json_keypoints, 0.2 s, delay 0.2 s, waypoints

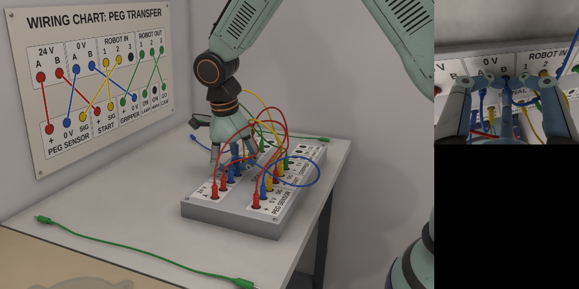R 389 -189 53, -13 -18 -98, -60 -77 22, 8, tips 0 -11 132, 9 6 131, -11 7 131. Base. Camera 139 612 436, 33 -87 -36, -94 -35 -1
{"arm": {"points": [404.9, -168.1, 170.5, 397.7, -178.6, 50.4, 381.1, -199.7, 56.4], "thumb": [0.0, -11.4, 131.6], "index": [9.4, 6.1, 131.1], "middle": [-10.7, 7.0, 131.2]}, "base": [0.0, 0.0, 0.000]}

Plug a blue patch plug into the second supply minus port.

{"arm": {"points": [404.5, -169.3, 173.2, 394.5, -182.9, 54.0, 382.5, -198.3, 58.4], "thumb": [0.0, -4.7, 127.1], "index": [0.4, 0.8, 124.2], "middle": [-0.7, 0.8, 124.4]}}
